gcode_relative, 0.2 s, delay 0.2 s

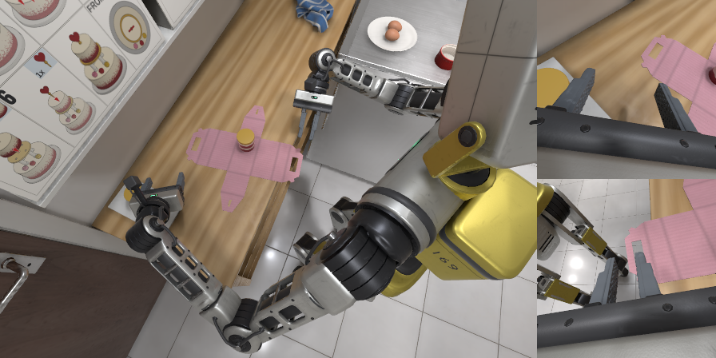R 350 -18 85, -46 68 -57, 83 56 0, 23. L 505 376 99, 70 -43 -57, -53 -85 0, 77. Base. Camera 120 349 752, 28 -26 -93, -68 -73 0

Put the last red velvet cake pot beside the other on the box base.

T2 G91 G1 X4.9 Y33.8 Z-1.1 A0.3 B-0.2 C4.1 S81.0
